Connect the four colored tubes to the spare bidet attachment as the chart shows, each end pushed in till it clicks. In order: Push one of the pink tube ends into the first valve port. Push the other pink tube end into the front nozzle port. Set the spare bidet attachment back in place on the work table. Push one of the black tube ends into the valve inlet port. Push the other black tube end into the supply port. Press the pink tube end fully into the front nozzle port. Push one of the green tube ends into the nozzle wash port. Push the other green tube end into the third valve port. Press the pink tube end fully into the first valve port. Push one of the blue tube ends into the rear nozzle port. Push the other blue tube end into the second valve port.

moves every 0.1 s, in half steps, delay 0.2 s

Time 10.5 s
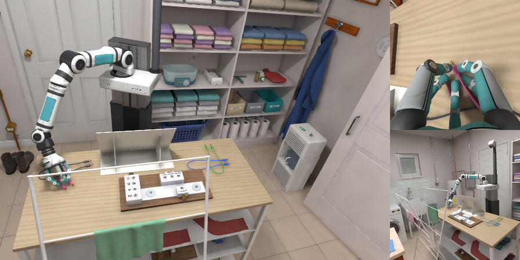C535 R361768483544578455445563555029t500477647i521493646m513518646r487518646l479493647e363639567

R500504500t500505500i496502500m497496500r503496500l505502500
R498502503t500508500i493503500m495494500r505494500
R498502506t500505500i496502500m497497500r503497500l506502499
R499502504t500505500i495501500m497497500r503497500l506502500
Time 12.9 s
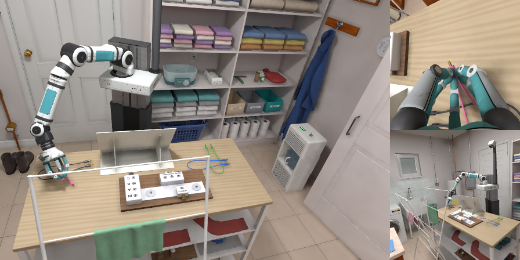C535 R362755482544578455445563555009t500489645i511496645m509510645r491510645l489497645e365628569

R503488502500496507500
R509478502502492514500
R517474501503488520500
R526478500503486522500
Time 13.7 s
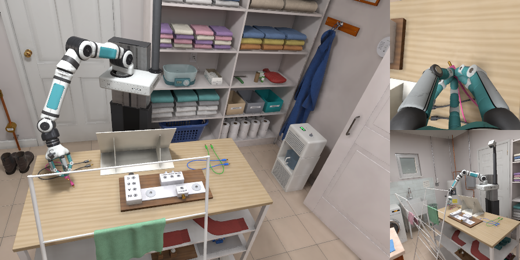C535 R371748482528589463422543546009t500489645i511496644m509510645r491510645l489497645e375617569

R574478499506480535500
R577480499506480535500
R582482498504480534500
R584482496504480531500
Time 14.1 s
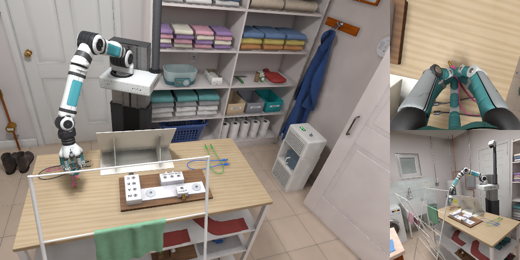C535 R387744481510595470408520534009t500489645i511496644m509510645r491510645l489497645e390610569

R585484497504480531500
R584486499504480534500
R587486499504480534500
R588486497504480534500
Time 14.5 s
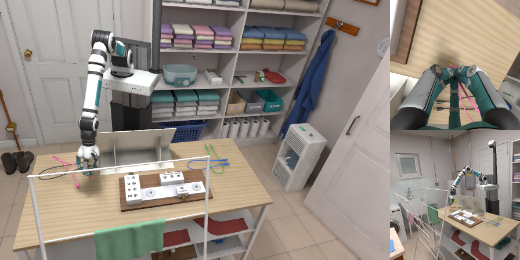C535 R405741481491596473402497520009t500489645i511496644m509510645r491510645l489497645e405607569

R588490497504480534500
R588492497503480535500
R587494499502480534500
R585494497503480532500
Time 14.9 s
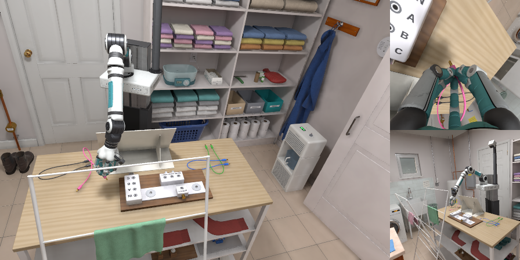C535 R424739479472592473404472505009t500489645i511496645m509510645r491509645l489497645e421611569

R581498499504480534500
R577500499504480534500
R574502499504480534500
R568506500504480534500
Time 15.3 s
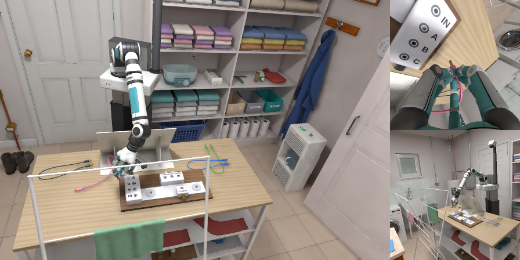C535 R441739479454584470414449490009t500489645i511496645m509510645r491509645l489497645e436619569

R563510500503480532500
R554514501503480532500
R544522501503480532500
R534528501503480532500
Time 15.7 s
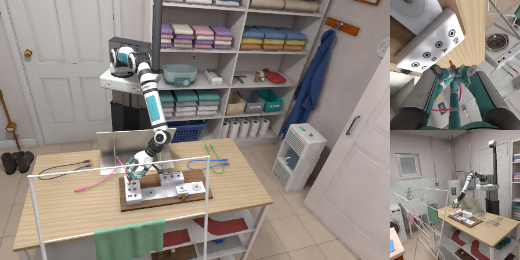C535 R452741478441573465429433478009t500489645i511496645m509510645r491509645l489497645e448633570

R522528501504482528500
R510524503501488521500
R500514503500494510500
R498504503500496503500
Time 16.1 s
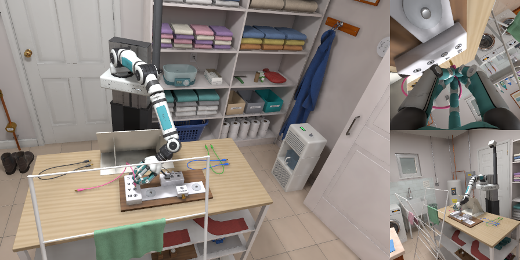C535 R458747478432561459447421469009t500489645i511496645m509510645r491509645l489497645e454647571

hold
hold
hold
hold
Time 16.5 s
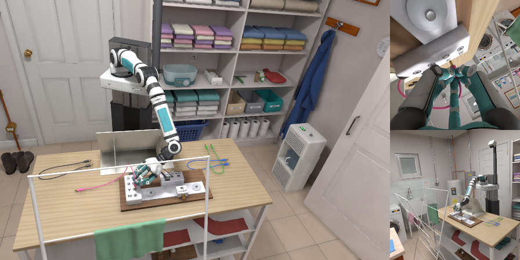C535 R457748478432560458449420468009t500489645i511496645m509510645r491509645l489497645e454647571

hold
hold
hold
R496502502508500503500
R495508504515500504500
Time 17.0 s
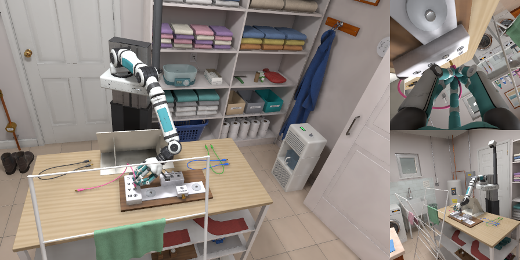C535 R458748478432560459449420467009t500489645i511496645m509510645r491509645l489497645e454647571

R494512505
R496510502504500501500
R498508503
R498510503
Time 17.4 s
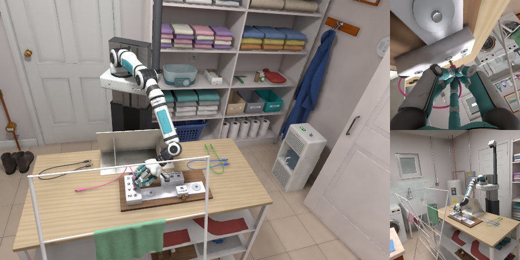C535 R457750478431562463451422462009t500489645i511496645m509510645r491509645l489497645e454652571

R498508503
R498508503
R498504503503502492500
R498502503509502485500
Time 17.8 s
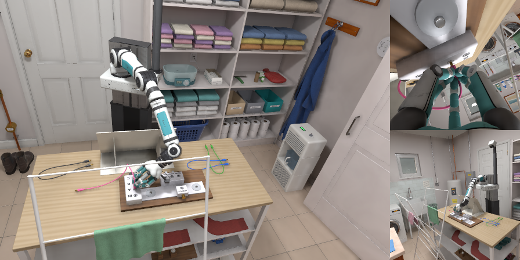C535 R457752478431562463450422462009t500489645i510497644m509510645r491510645l489497645e454654571

R496502502513502480500
R496502502513502480500
R498502503513502480500
R499500502511502479500
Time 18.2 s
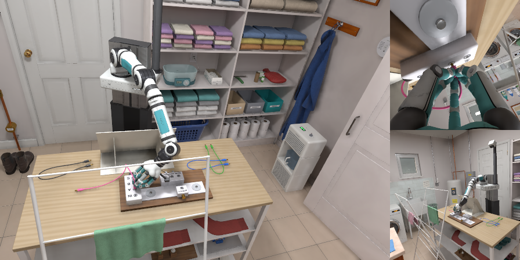C535 R457753478438572469441431457009t500489645i510497644m509510645r491510645l489497645e451649569

R496508505
R497516508504500495500
R498522509
R497524508
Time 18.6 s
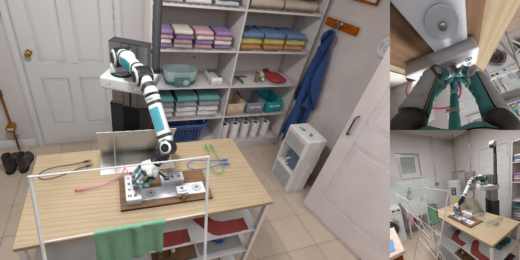C535 R457753478445579473435439455011t500489645i510497644m509512646r490511646l490497645e449646568

R497522508
hold
hold
R495508504t500502499i497500498
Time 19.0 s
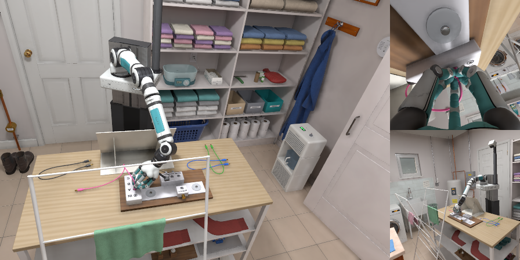C535 R458755478445579473435439455011t500489645i510497644m509513646r490511646l490497645e449648568

R496502502t500498500i501499500m497497498r503498498l499499499
Rt500491501i508497502m502503500r499504500l492497501
R498502503t500486502i513495503m505508501r496509501l487495502
R499502504m506508501r496510501
R502500504i507497501m506508501r496509501
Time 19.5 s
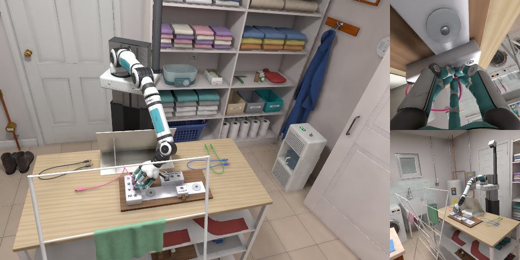C535 R458755478445579473435439454024t500480646i519494646m512517646r488515646l481494646e449648568

Rt500494502m503503501r497507501
R502500507t500493502m501501500
R502500507t500492502i501500500r498503500
R504498505t500491503m499499500r499501500
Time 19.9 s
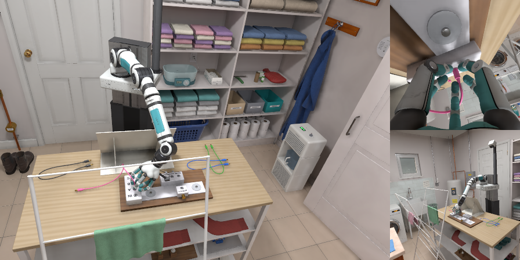C535 R458755478445579473435439454034t500479645i523492647m516521647r484523647l476492647e450648568

R504498505
R504496505t500491504r500499500
R508488509
R514476511t500491503r501498500
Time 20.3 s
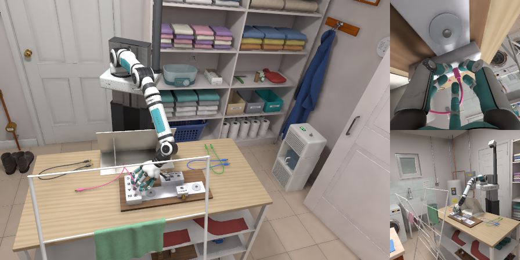C535 R459755479445579473435439454036t500475646i524492647m515520647r484523647l476492647e450648568

R517456511t500499500
R516440512t500505499r501498500
R513420513501498498500
R509406512504494501500t500504499i498501500m499498500r501499500l501501500
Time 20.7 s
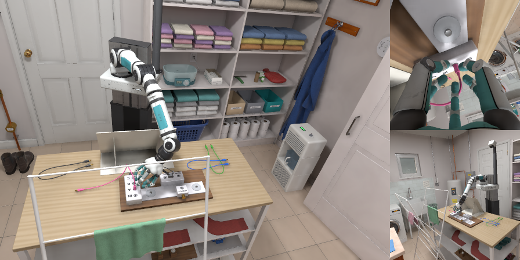C535 R463745481445579473435440454036t500472648i524492647m515520647r485521647l476492647e451641570

R498400509517478508500t500503498i498501499m499498499r501499499
R488406509530462513500t500506497i493502497m496494497r504495497l506502497
R480412507535454514500t500502500i499500500m499499500r501499500l501500500
R472422506535452514500t500500501i499500500m499499500r500499500l502500500
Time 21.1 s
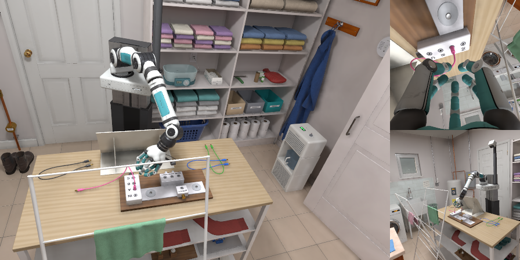C535 R463728482446580474446443438030t500477646i521493646m513518646r486519645l478493646e450626573

R464434508536454515500t500502499i495501498m497496498r502496498l505501498
R458444506536454515500t500500501i501500501m501501501r500500501l499500501
R455454506535452517500
R451462508533452516500t500499501
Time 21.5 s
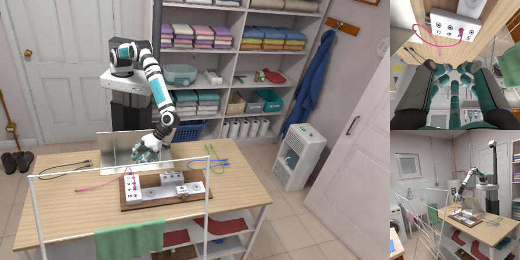C535 R455712483446581476483462409026t500478646i519494646m512516646r487517645l481494646e444614576

R447470507535454514500
R445478506536454515500
R442488506536452515500
R442496506535452514500
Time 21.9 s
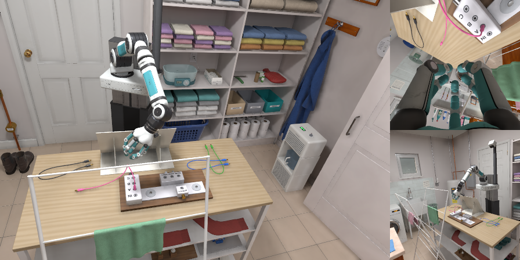C535 R444707484445581477520487403029t500478647i521493647m513518647r487518647l478493647e439606578

R440504506533452516500
R440512506535452517500
R441520505536454515500
R442526506535454514500
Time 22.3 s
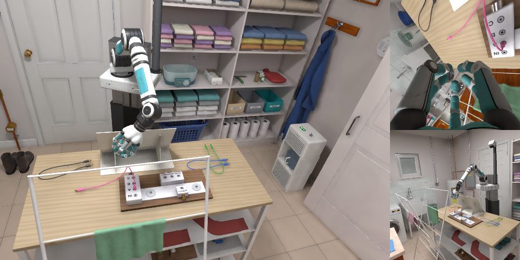C535 R432709485444580479553515417029t500478647i521493647m513518647r487518647l478493647e434603578

R442534506535452514500
R444540505535452514500
R445548506533452516500
R448556505533452516500
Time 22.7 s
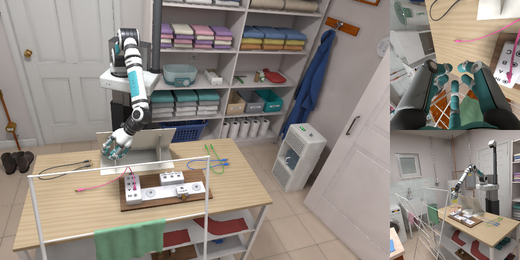C535 R421716485443580480573537442029t500478647i521493647m513518647r487518647l478493647e429604575

R451562505535452514500
R454568505535452514500
R456574504533452516500
R462576504533454516500
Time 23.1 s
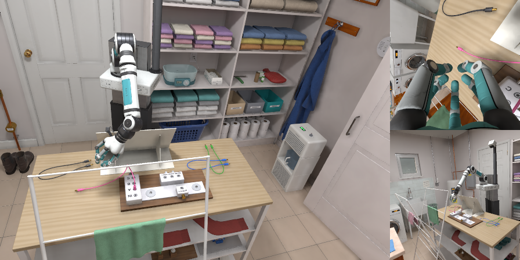C535 R410731486442579479581557488029t500478647i521493647m513518647r487518647l478493647e426610570

R470572502530458513500
R476564502525464509500
R482556501515478507500
R484546501506490502500
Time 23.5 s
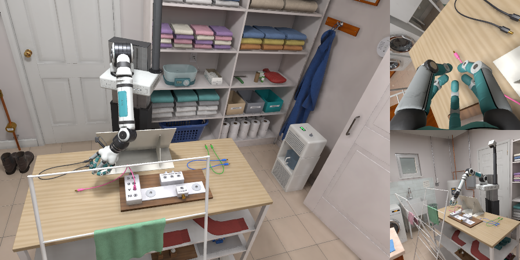C535 R404747486441578479574563524029t500478647i521493647m513518647r487518647l478493647e425620565

R492526501
hold
hold
hold
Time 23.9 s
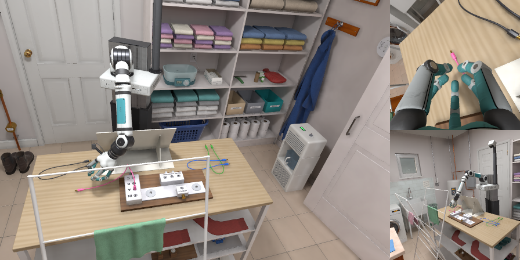C535 R402752485441578479573563526029t500478647i521493647m513518647r487518647l478493647e424625563

R487508497
R476520492
R466532489
R463536486
R460540487
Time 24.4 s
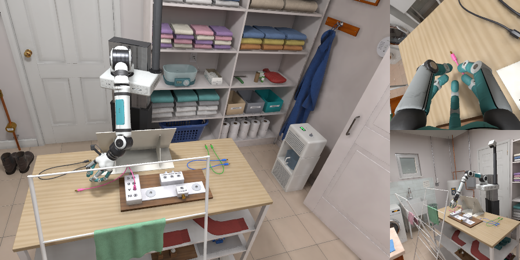C535 R398756484441578479573563526029t500478647i521493647m513518647r487518647l478493647e422628561

R461542488
R466536492
R474528495
R481522495
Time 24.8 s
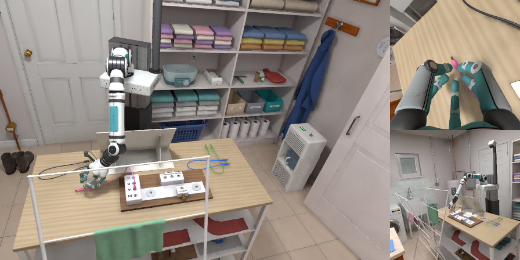C535 R391764481441578479573563526029t500478647i521493647m513518647r487518647l478493647e418637558

R485518496
R488510499
R493506500t500502500i498500500m499498500r501499500l502500500
R497504500t500505500i495501500m497496500r503496500l505502500
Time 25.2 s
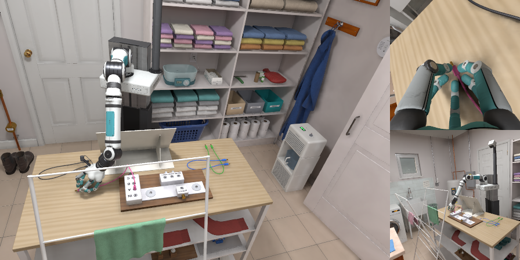C535 R387769479441578479573563526029t500478647i521493647m513518647r487518647l478493647e416641557

R500504503t500505500r505494500
Rt500505500i495502500m496496500r503497500l506502500
R502502504t500505500i495502500m496497500r503496500l506502500
Rt500502499i498501499m499500499r501499499l502500499
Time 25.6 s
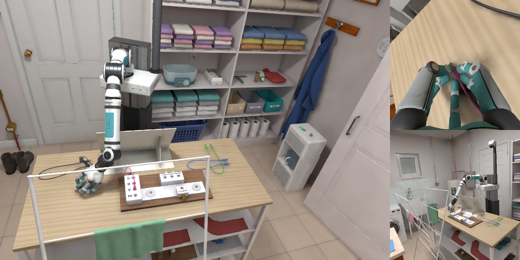C535 R387770479441578479573563526019t500482647i517494647m511514646r490513647l482495647e416642557

R500500503t500504498i494502497m495496497r505495497l506502497
Rt500505497i492503495m494494496r507493496l508502495
Rt500505498
R499496502
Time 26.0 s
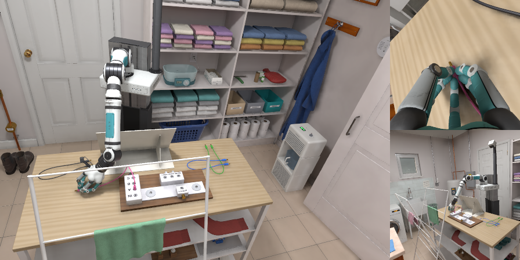C535 R388770480441578479573563526010t500488645i511496645m510510646r491510646l489496645e416642557

R498492503i495502498
R498486503
R499480502
R499472502
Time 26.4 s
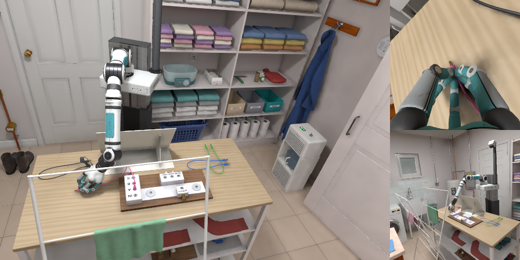C535 R388769480441578479573563526009t500489645i510497645m510509646r491509646l490496645e416641557

R498466503
R496458502
R494454501
R494456501
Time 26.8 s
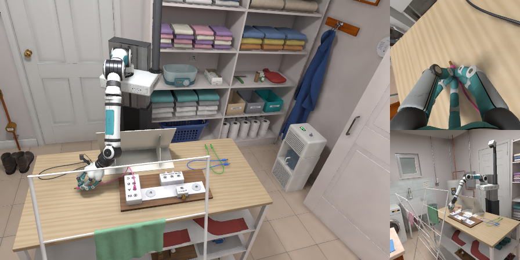C535 R388764480441578479573563526009t500489645i510497645m510509646r491509646l490496645e416635558

R494464501
R496478502
R499490502
hold
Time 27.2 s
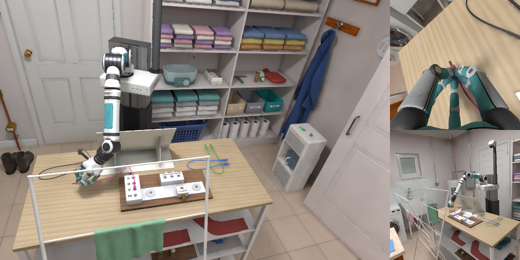C535 R387755479441578479573563526009t500489645i510497645m510509646r491509646l490496645e415630560

R499498502
R498498503
hold
hold
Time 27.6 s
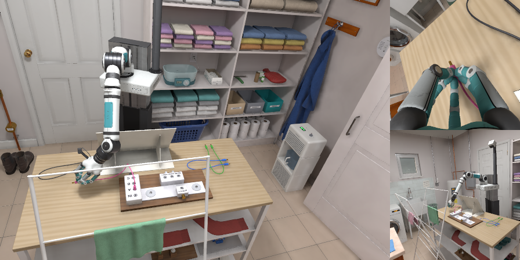C535 R387755479441578479573563526009t500489645i510497645m510509646r491509646l490496645e415630560

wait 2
R503488502502500494500
R508476503503500487500
R516470505505500481500
R527472511507502475500
